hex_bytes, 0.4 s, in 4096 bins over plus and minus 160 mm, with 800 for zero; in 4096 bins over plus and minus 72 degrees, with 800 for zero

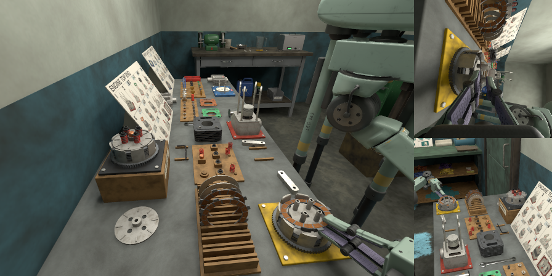R 255 351 248, -46 25 85, -11 -97 22, 12. Base. Camera 431, 0 51 86, 100 -1 0

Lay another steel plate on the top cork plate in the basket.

80080A6E87FC7FA7F4E65800800800
